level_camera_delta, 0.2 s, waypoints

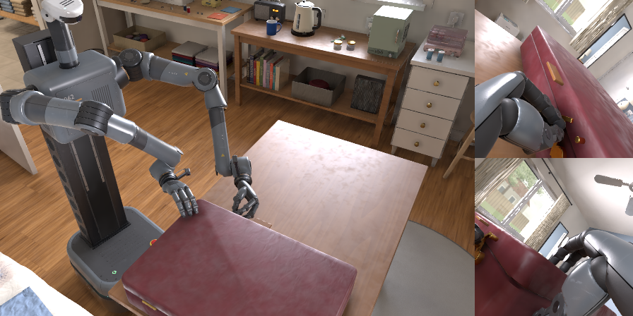R -174 960 930, 38 62 -69, 30 -79 -54, 66, tips 17 6 124, 27 88 124, 6 88 124, -16 89 121. L -18 976 937, -54 18 -82, -84 -7 54, 0, tips 16 -41 123, 24 -49 124, 6 -62 126, -13 -49 121. Base. Camera 1054, -1 62 79, 100 2 0

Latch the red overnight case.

R500503501501500501496t500500500i500495501m500497500r500500500 L497497501500500500500t504477490i499512494m500512495r500500500 B500500500
